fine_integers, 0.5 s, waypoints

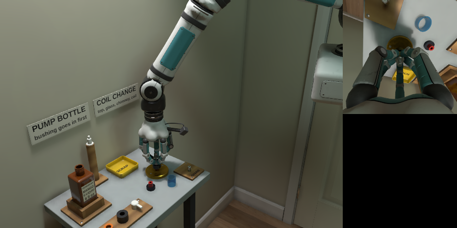R 604 223 57, 0 0 -100, 73 68 0, 16, tips 0 -16 146, 15 -5 146, 9 13 146, -9 13 146, -15 -6 146. Camera 169 1004 641, 39 -82 -43, -91 -42 -3
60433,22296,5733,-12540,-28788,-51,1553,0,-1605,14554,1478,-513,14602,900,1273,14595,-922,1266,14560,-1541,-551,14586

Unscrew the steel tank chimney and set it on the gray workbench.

60484,22218,5838,3639,-31235,-55,126,0,-215,13686,-634,310,13197,-312,-597,13215,297,-423,13287,531,18,13290
